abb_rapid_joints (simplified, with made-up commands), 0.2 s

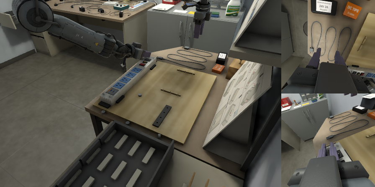R joints -17 24 -65 86 -5 6 -8, 98 98 68, 23 87 -44, 97 -26 -1, 14. L joints -21 -3 9 115 6 -93 -15, 302 298 143, 0 0 -100, 0 -100 0, 47. Torso joints 647. Base. Camera 546 -700 531, -41 66 -63, 86 51 -3
T_ROB_R: MoveAbsJ [-16.6,24.0,-64.6,85.9,-5.0,5.9,-8.4], v10, fine, tool0;
T_ROB_R: g_MoveTo 14.5;
T_ROB_L: MoveAbsJ [-21.3,-3.1,8.6,114.7,5.6,-93.3,-14.7], v10, fine, tool0;
T_ROB_L: g_MoveTo 47.3;
Set_torso [646.7];
Set_base [0.0,0.0,0.0];

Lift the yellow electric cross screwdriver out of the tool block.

T_ROB_R: MoveAbsJ [-17.8,25.4,-64.2,89.4,-4.2,4.0,-8.3], v80, fine, tool0;
Set_base [0.0,0.1,0.0];
